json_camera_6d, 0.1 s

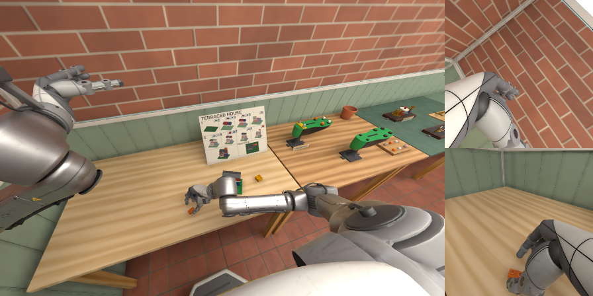R -146 271 685, -39 86 34, -68 -51 53, 24, tips 14 23 134, 16 78 136, 7 47 80, -11 43 71. L -300 -172 355, 41 -65 64, 91 29 -29, 104, tips 9 10 133, 25 -112 135, 6 -113 135, -11 -113 131. Camera 723, 0 -72 -69
{"right": {"position": [-0.146, 0.271, 0.685], "rotation": [-0.625, 0.023, -0.780, -0.678, -0.512, 0.528], "gripper": 0.024, "thumb": [0.014, 0.023, 0.134], "index": [0.016, 0.078, 0.136], "middle": [0.007, 0.047, 0.080], "ring": [-0.011, 0.043, 0.071]}, "left": {"position": [-0.300, -0.172, 0.355], "rotation": [0.001, -0.703, -0.711, 0.911, 0.294, -0.289], "gripper": 0.104, "thumb": [0.009, 0.010, 0.133], "index": [0.025, -0.112, 0.135], "middle": [0.006, -0.113, 0.135], "ring": [-0.011, -0.113, 0.131]}}

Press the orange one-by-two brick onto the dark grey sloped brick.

{"right": {"position": [-0.146, 0.272, 0.686], "rotation": [-0.625, 0.024, -0.780, -0.677, -0.514, 0.527], "gripper": 0.024, "thumb": [0.014, 0.022, 0.134], "index": [0.016, 0.079, 0.135], "middle": [0.006, 0.047, 0.080], "ring": [-0.011, 0.043, 0.072]}, "left": {"position": [-0.300, -0.172, 0.355], "rotation": [0.002, -0.703, -0.712, 0.911, 0.295, -0.289], "gripper": 0.104, "thumb": [0.009, 0.010, 0.133], "index": [0.025, -0.112, 0.135], "middle": [0.006, -0.113, 0.135], "ring": [-0.011, -0.113, 0.131]}}
